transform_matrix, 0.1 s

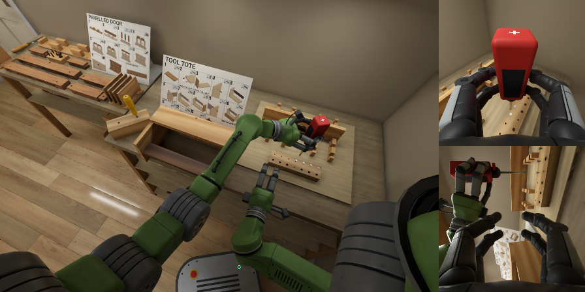R 382 -219 938, 86 -49 -14, -12 7 -99, 34, tips 19 -24 147, 18 25 147, -18 25 146, -18 -25 147. L 472 -389 1005, 0 -94 -33, -100 -1 1, 35, tips 18 25 146, 18 -25 145, -18 -25 145, -18 25 146. Base. Camera 103 -12 1560, 55 -7 -83, -13 -99 0
right matrix: -0.498 -0.123 0.858 0.382 -0.867 0.066 -0.494 -0.219 0.004 -0.990 -0.140 0.938; gripper: 0.034; thumb: 0.019 -0.024 0.147; index: 0.018 0.025 0.147; middle: -0.018 0.025 0.146; ring: -0.018 -0.025 0.147
left matrix: 0.011 -1.000 0.002 0.472 -0.334 -0.005 -0.943 -0.389 0.943 0.010 -0.334 1.005; gripper: 0.035; thumb: 0.018 0.025 0.146; index: 0.018 -0.025 0.145; middle: -0.018 -0.025 0.145; ring: -0.018 0.025 0.146
base: 0.000 0.000 0.000

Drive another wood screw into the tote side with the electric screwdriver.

right matrix: -0.498 -0.123 0.858 0.381 -0.867 0.066 -0.494 -0.219 0.004 -0.990 -0.139 0.938; thumb: 0.019 -0.024 0.146; middle: -0.018 0.026 0.147
left matrix: 0.011 -1.000 0.002 0.471 -0.332 -0.005 -0.943 -0.388 0.943 0.010 -0.332 0.994; gripper: 0.020; thumb: 0.018 -0.013 0.125; index: 0.018 0.025 0.115; middle: -0.018 0.024 0.115; ring: -0.018 -0.025 0.114
